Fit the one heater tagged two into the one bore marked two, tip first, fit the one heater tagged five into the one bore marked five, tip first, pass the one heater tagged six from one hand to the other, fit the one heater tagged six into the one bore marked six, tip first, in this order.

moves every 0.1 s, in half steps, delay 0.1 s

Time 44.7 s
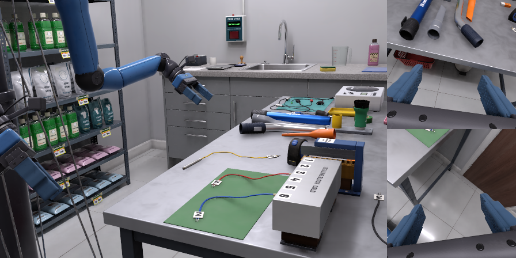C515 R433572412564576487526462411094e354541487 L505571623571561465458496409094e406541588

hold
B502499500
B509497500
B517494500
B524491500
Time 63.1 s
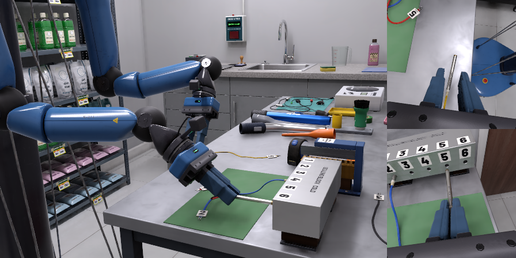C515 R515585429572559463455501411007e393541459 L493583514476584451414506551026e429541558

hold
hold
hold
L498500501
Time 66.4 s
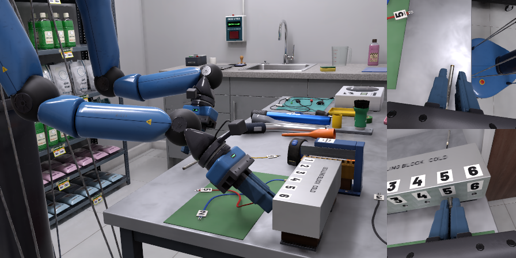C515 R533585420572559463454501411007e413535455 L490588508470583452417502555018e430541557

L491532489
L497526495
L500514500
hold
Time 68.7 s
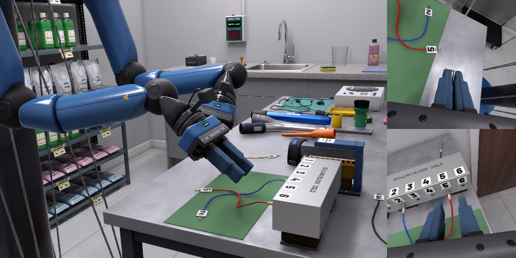C515 R518570426568559458443507418026e398540458 L501577485459569441409475534007e450537549

R443476520509524491500 L537474437501478530500
R446478516509526491500 L535476438501478530500
R450478516508526490500 L529476438501478530500
R451478518508524488500 L522478437502480532500
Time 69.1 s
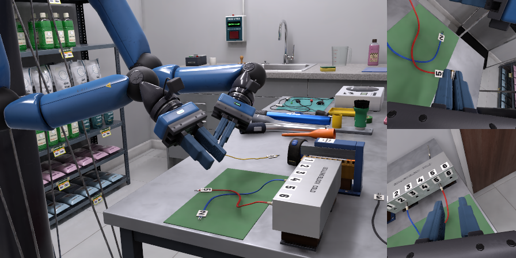C515 R505565430563559450430517431026e389541460 L509571471454559434413454519007e463531542

R456478520507522486500 L510482436503480531500
R464480523507522486500 L498484435503482531500
R476484529507522486500 L490486434503482531500
R485486535504522485500 L484488432506482532500
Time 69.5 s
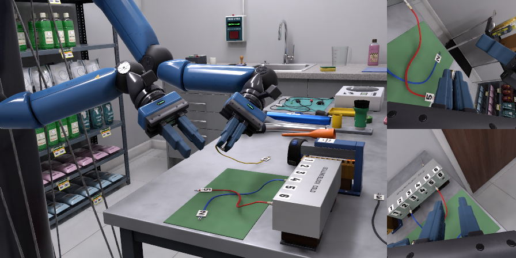C515 R496560434560556442421528445026e382541460 L511567457451548428426433506007e470525535

R493490538503522483500 L483490435506482532500
R499492540505520482500 L484488437506484532500
R501492539506518484500 L484488437506484532500
R500492533505516487500 L484490441505486531500
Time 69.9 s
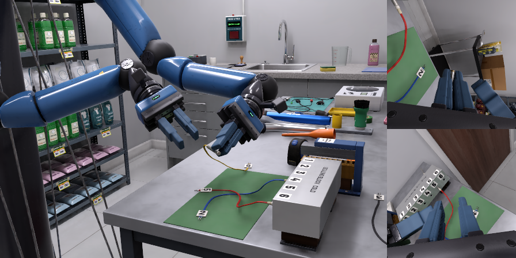C515 R494558443557551435418540460026e384541461 L508565442449539423445417494007e472521529

R498494525502512490500 L488492455505490524500
R499496518501508493500 L492494468503492516500
R500498509 L495496485502496508500
L498498496
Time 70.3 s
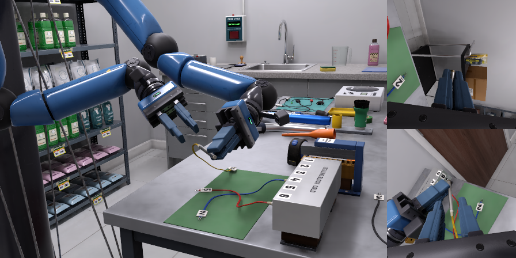C515 R493556448554547431418548469026e387541463 L505563432449532420463408487007e474517523

hold
hold
R500500500
hold
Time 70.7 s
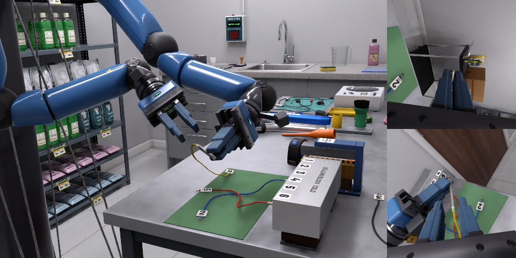C515 R493556449554547431418548469026e387541463 L505563431449532420464408487007e474517522

hold
hold
hold
hold
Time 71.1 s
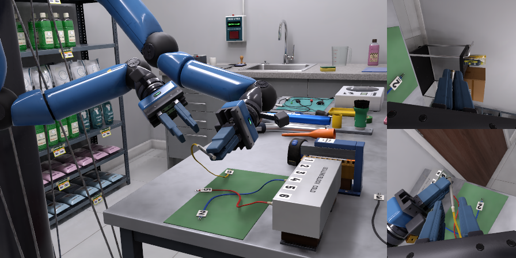C515 R493556449554547431418548469026e387541463 L505563431449532420464408487007e474517522

hold
hold
hold
R509514496
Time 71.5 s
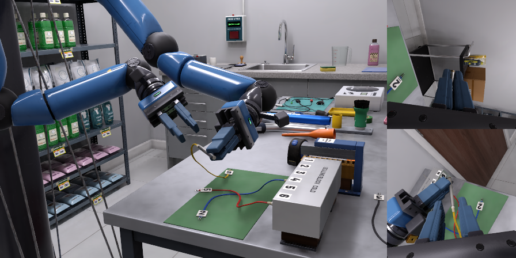C515 R493556449554547431418548469026e387541463 L505563431449532420463408487007e474517522

R520528491502500499500
R523530492
R519526493
R515520493
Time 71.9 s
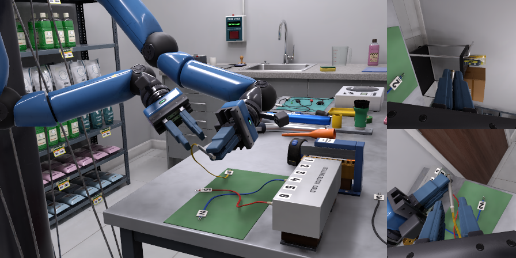C515 R497561447554548431418549470026e389541463 L505563431449532420463408487007e474517523

R509514496
R504506500500500500500
hold
R500500500
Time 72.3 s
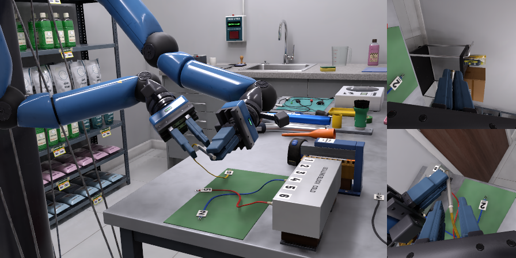C515 R499564446554548431418549470026e391541463 L505563431449532420464408487007e474517522

R500500500500500500474
hold
hold
hold
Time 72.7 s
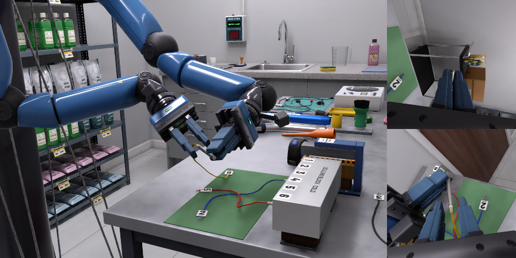C515 R499564446554548431418549470026e391541463 L505563431449532420463408487007e474517522

hold
hold
hold
hold
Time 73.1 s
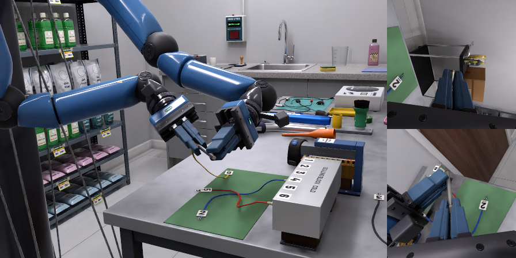C515 R499564446554548431418549470007e391541463 L505563431449532420464408487007e474517522

L500500500500500500519
hold
hold
hold
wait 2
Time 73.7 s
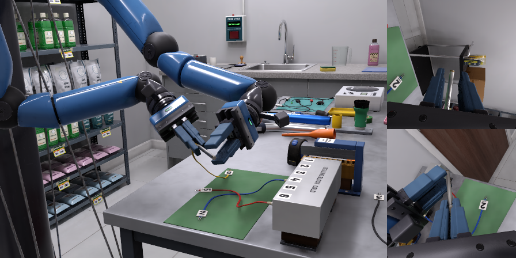C515 R499564446554548431418549470007e391541463 L505563431449532420464408487026e474517522

L508496507
L522488519
L535484539
L543484564
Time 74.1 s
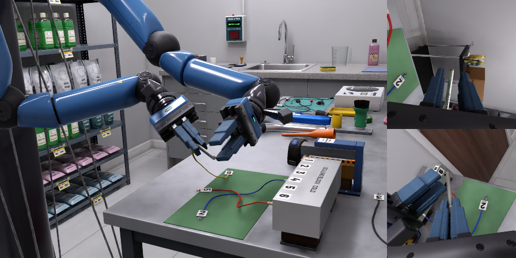C515 R499564446554548431418549470007e391541463 L508561434449532420464408487026e475516523

R500502496498496501500 L543486579
R502508486495490504500 L542484586500500500500
R503514477492484510500 L542484586
R503520468488478512500 L541486580
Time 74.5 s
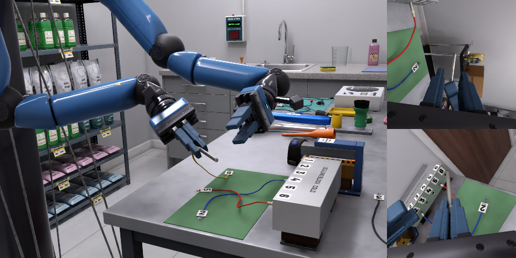C515 R500566444556548432418546464007e390541463 L518558452449532420463408487026e478518531

R504524461488474512500 L535486567
R506526460487472515500 L525490550
R506524460487472515500 L514494531
R507524464487472515500
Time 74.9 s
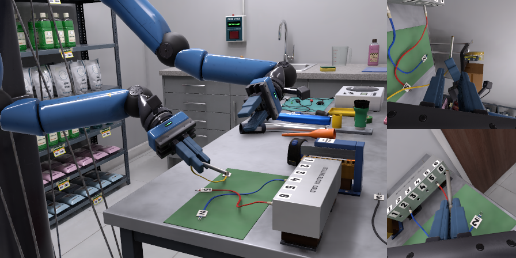C515 R501571436564548440423532445007e385541461 L525555465449532420464408487026e481518538

R507526468487470515500
R508528470487470515500 L499500498
R511528471487472515500
R512528473485472516500
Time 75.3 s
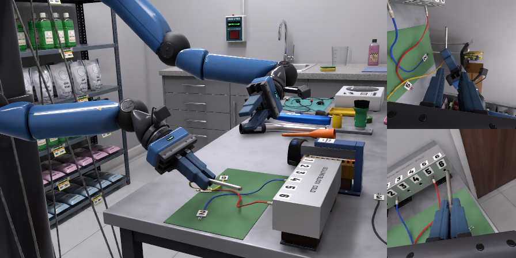C515 R503577429570550450435518426007e382541460 L525555466449532420464408487026e482517539

R511526477487472515500
R512524479489474514500
R514522478490480511500
R519518480493486508500
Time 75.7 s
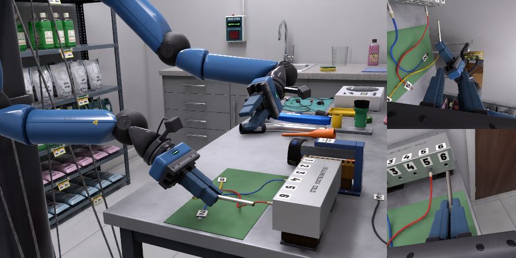C515 R506583423574554460450504413007e384541460 L525555466449532420464408487026e482517539

R519512484495492504500
R517506490
R511502495
hold
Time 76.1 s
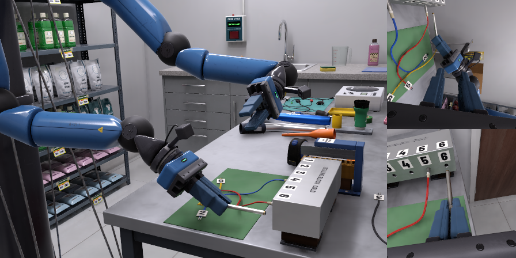C515 R510586420574555462454500411007e389541459 L525555466449532420464408487026e482517538

hold
hold
hold
R505498497
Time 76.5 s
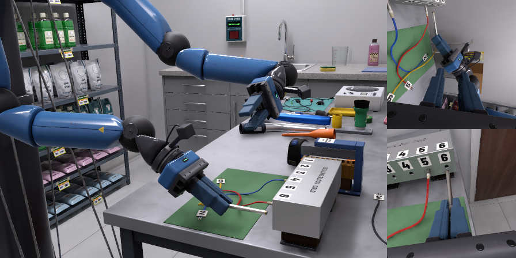C515 R510586420574555462454500411007e389541458 L525555466449532420464408487026e482517539

R511498495500498500500
R513500494
R510500493
R508498494
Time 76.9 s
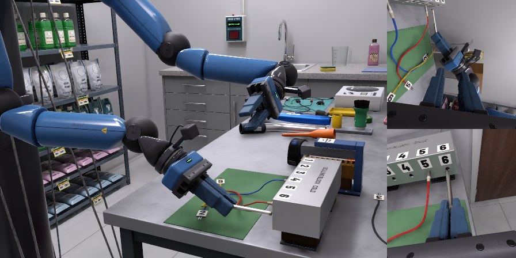C515 R513586419575555462455500411007e391541458 L525555466449532420464408487026e482517539

R507498497
R507500497
R507500497
hold
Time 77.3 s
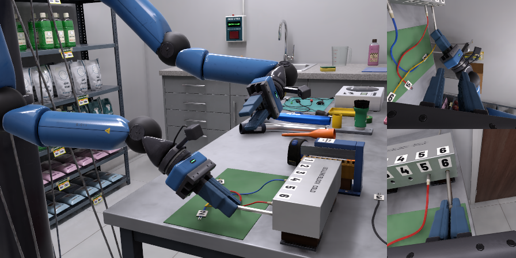C515 R514586418575555462455500411007e393541457 L525555466449532420464408487026e482517538

hold
hold
R511498495
R521498488
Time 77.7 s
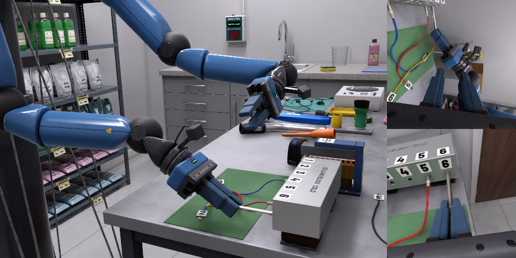C515 R515586418575555462455500411007e394540457 L525555466449532420464408487026e482517538

R532500483
R537500481
R537500481
R534500482
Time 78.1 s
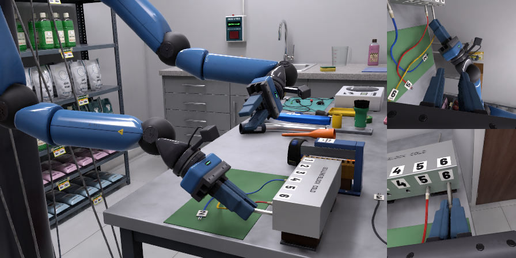C515 R522586414575555462455500411007e401539455 L525555466449532420464408487026e482517539

R526498486
R520498491
R513498494
R507498497
